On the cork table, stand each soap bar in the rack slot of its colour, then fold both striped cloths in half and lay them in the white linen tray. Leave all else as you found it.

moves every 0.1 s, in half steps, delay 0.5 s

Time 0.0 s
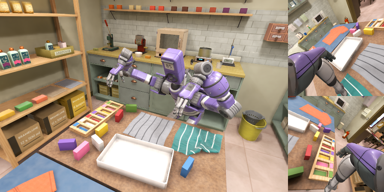C528 R456616509500600500429500430096t515488623i521606624m504606625r487607622e468616584 L555609420500600500571500570096t515512623i521394624m504394625r487393622e624614434

hold
R500498500 L500498500
R501490502e500494497 L501490502e494496499
R501482502e500488497 L501482502e490492498
R501474502e502480496 L501474502e490484498
R501466502e504472499 L501468502e493474501
R501462502e506464501 L501462502e494468502
R500454500498500501500e507458499 L500454500e494462505
R500446500e509454495 L500446500498500501500e489458506
R500458500e506462495 L500456500e491466505
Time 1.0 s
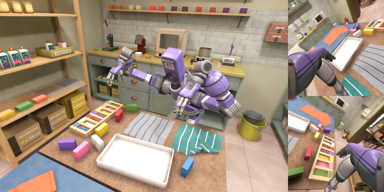C528 R457613510500600500429500430096t515488623i521606624m504606625r487607622e468613583 L555606420500600500571500570096t515512623i521394624m504394625r487393622e622612433

R500464500e504464499 L500464500e495468504
R502460499e507458502 L500462500e498462504
R500456500e508454501 L500456500e499456506
R500456500e507456499 L500456500e497458505
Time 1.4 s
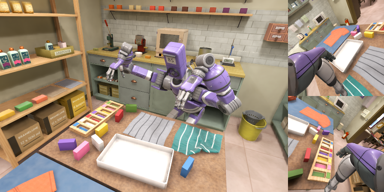C528 R457605510500600499429499430096t515488623i521606624m504606625r487607622e469607583 L555598421500600500571500570096t515512623i521394624m504394625r487393622e621606434

R500458500e506456501 L500458500e497460505
R500454500e508454501 L500454500e495458507
R500464500e506462501 L500462500e498464504
R500464500e506462501 L500464500e498464504
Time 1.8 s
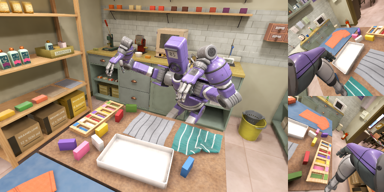C528 R457594510499600499429499430096t515488623i521606624m504606625r487607622e471596582 L555587421500600500571501570096t515512623i521394624m504394625r487393622e619596435

R499462498e506460501 L499462498e498464504
R499458498e506458498 L500456500e497460505
R500458500e504458499 L500458500e497460505
R500458500e506458501 L500458500e495460504
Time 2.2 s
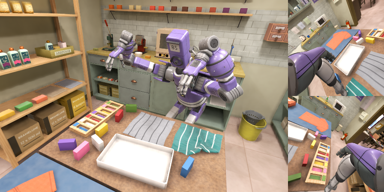C528 R457586510499600499429499430096t515488623i521606624m504606625r487607622e472589582 L555579421500600500571501570096t515512623i521394624m504394625r487393622e619589436

R500456500e506456501 L499456498e495458504
R500454500e507454499 L499454498e497456505
R500458500e506458498 L500458500e497460505
R500460500e506462498 L500462500e497464503
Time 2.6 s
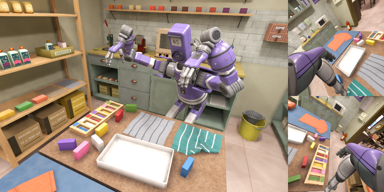C528 R457577510499600499429499430096t515488623i521606624m504606625r487607622e473580582 L555570421500600500571501570096t515512623i521394624m504394625r487393622e618581437

R500458500e504460499 L500458500e498460504
R500456500e506456501 L500456500e499456506
R500460500e506460501 L500460500e499460506
R500464500e504464499 L500464500e498466504
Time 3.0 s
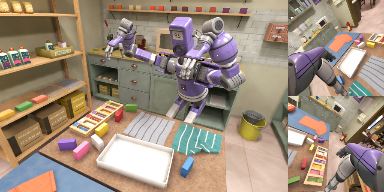C528 R457567510499600499429499430096t515488623i521606624m504606625r487607622e475568582 L555559420500600500571501570096t515512623i521394624m504394625r487393622e617570439

R500464500e506462501 L500464500e498464504
R500464500e504462502 L500464500e498466504
R500460500e506460501 L501462502e498462504
R500460500e506460501 L498460501e499462506
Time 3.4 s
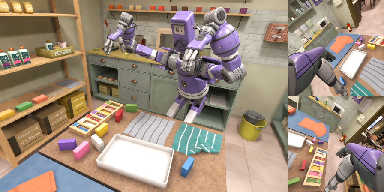C528 R457559510499600499429499430096t515488623i521606624m504606625r487607622e476562582 L555551420500600500571501570096t515512623i521394624m504394625r487393622e617563440

R500462500e506460501 L500460500e499462506
R500462500e505458503 L500462500e499462506
R500462500e507456505 L500462500e499462506
R500464500e507456505 L499464498e501462507
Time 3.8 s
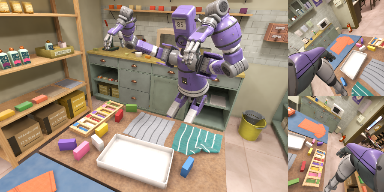C528 R457550510499600499429499430096t515488623i521606624m504606625r487607622e477551582 L555542420500600500571501570096t515512623i521394624m504394625r487393622e616553441

R499472498e508460506 L499470498e504466505
R499480498e505472503 L499480498e501478504
R499488498502500499500e503484500 L499488498e498488501
R499498498 L499496498502500499500
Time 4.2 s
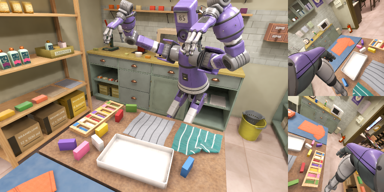C528 R457541510499600499429499430096t515488623i521606624m504606625r487607622e478542583 L555534421500600500571501570096t515512623i521394624m504394625r487393622e616545442

L497500500
hold
L501494502
hold
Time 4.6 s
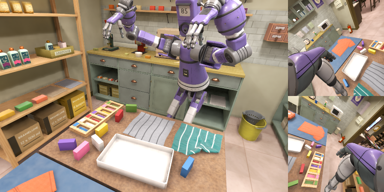C528 R457536510499600499429499430096t515488623i521606624m504606625r487607622e479537584 L555529420500600500571501570096t515512623i521394624m504394625r487393622e616540443

hold
hold
Li501500500r500513502
R500498500 Li502500500m501500500r500546492
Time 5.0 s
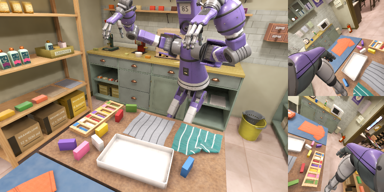C528 R456536509500600500429500430096t515488623i521606624m504606625r487607622e479536583 L554529420500600501571499570096t515512623i521394624m504394625r487393622e616540443

Lm502500500r502562468
Li502500500r503551450
Lr503523456
hold
Lr500502492
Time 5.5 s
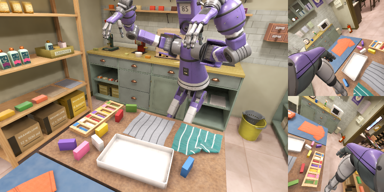C528 R456536509500600500429500430096t515488623i521606624m504606625r487607622e479536583 L555529420500600500571500570096t515512623i521394624m504394625r487395622e616540443

Lt500499500i500502501m500501500r500500495
L497500503t500497501i500503501r500499496
L492500509500502500500t500499500i500502501e503496500
L481504521500506500500t500499500m500502500e506492501
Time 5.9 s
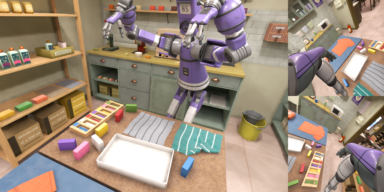C528 R456536509500600500429500430096t515488623i521606624m504606625r487607622e479536583 L555529420500600500571500570096t515512623i524395624m506394625r490460573e616540443

Re501500502 L468512534500512500500e507490502
L459532544500514500500e516498500
L456554547500514500500i500499500e523502499
L456566550500516503500e521514493
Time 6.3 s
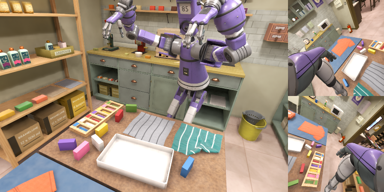C528 R456536509500600500429500430096t515488623i521606624m504606625r487607622e479536583 L555529420500600500571500570096t515511623i524396625m506394625r490460567e616540443

L456580547501516502500e504534492
L454582548500514500500e494538492
L454582548502514499500
L454580548501516502500
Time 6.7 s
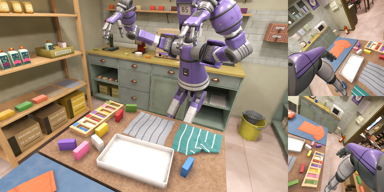C528 R456536509500600500429500430096t515488623i521606624m504606625r487607622e479536583 L548532427501600500576499565096t515510623i524397625m506396625r490460566e617539443

L454584548501516502500
L454582548500514500500
L456580547500514500500
L454582548500516500500
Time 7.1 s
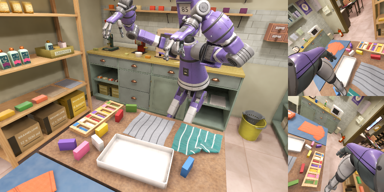C528 R457536509500600500429500430096t515488623i521606624m504606625r487607622e480536584 L539548437501600499583500556096t515510623i524397625m506396625r490460566e619544442

L456578547501516502500
L456582550501516502500
L454582548500514500500
L454582548500514500500
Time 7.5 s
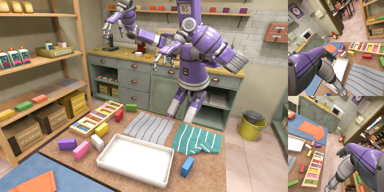C528 R457536509500600500429500430096t515488623i521606624m504606625r487607622e480535584 L527568449501600499589500545096t515510623i524396625m506396625r490460566e613555441

L454580548500514500500
L454582548500516500500
L454582548500516500500
L454582548501516502500
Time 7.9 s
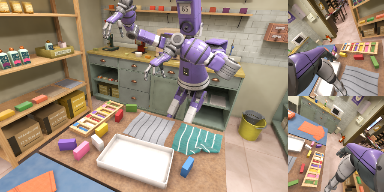C528 R456536509500600500429500430096t515488623i521606624m504606625r487607622e480535584 L519584458500600500593500536096t515510623i524396625m506396625r490460566e608562442

L456578547500514503500e464538522
L456582550498514501500e461538525
L456582550500514500500e460540530
L456580547501516502500e461540535
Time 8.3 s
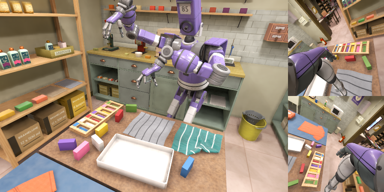C528 R456536509500600500429500430096t515488623i521606624m504606625r487607622e480535584 L508604470501600500597499524096t515510623i524396625m506396625r490460566e597574446

L456578547500516503500e462538536
L457578546498514501500
L459572544500512500500
L468552534500510500500
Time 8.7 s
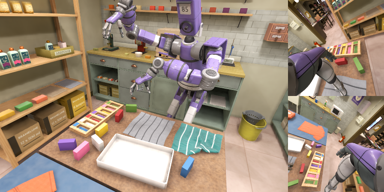C528 R456536509500600500429500430096t515488623i521606624m504606625r487607622e480536584 L498622481501600500599499513096t515510623i524396625m506396625r490460566e588582452

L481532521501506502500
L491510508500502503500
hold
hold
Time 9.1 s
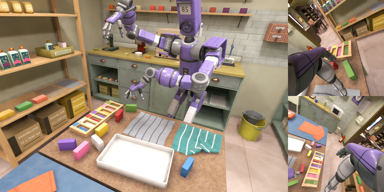C528 R457536509500600500429500430096t515488623i521606624m504606625r487607622e480536584 L490637489500600500600500503096t515510623i524396625m506396625r490460566e582588458

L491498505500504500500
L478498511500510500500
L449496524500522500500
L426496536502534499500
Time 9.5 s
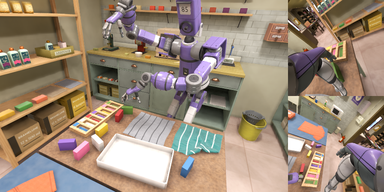C528 R456536509500600500429500430096t515488623i521606624m504606625r487607622e480536584 L485644494500600500600500498096t515510623i524396625m506396625r490460566e578592463

L416498543502538499500e421468571
L419504541500534500500e421464586
L438502528500526503500e440476581
L462500516500516503500
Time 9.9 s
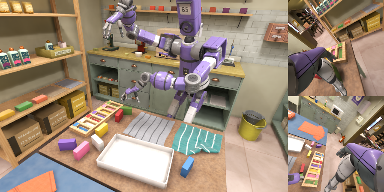C528 R457536509500600500429500430096t515488623i521606624m504606625r487607622e480536584 L481644496500600499600500492096t515510623i524396625m506396625r490460566e573591467

L485504507
L494502502500502500500
hold
hold
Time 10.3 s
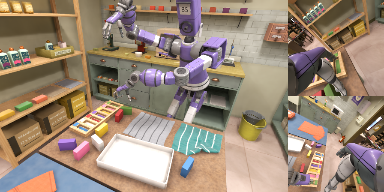C528 R456536509500600500429500430096t515488623i521606624m504606625r487607622e480536583 L466644504501600500595499469096t515510623i524396625m506396625r490460566e560585480

L506498492498496501500
L516496479498488501500
L534494456500474500500
L549494436501462502500
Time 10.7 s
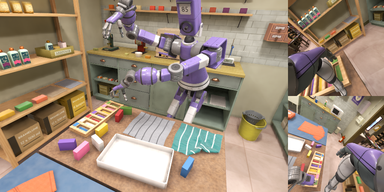C528 R457536509500600500429500430096t515488623i521606624m504606625r487607622e480536584 L461644506501600501593500462096t515510623i524396625m506396625r490460566e554584489

L555498429501458502500
R500500500 L555502431500458500500e556498433
L540504451500468500500
L523502471500482500500
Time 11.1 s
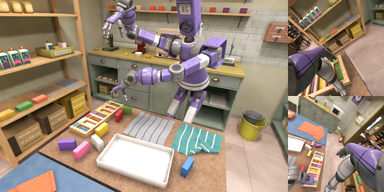C528 R456536510500600500429500430096t515488623i521606624m504606625r487607622e480536584 L462644504500600500594500466096t515510623i524396625m506396625r490460566e556584485

L508502488502492499500
hold
hold
hold
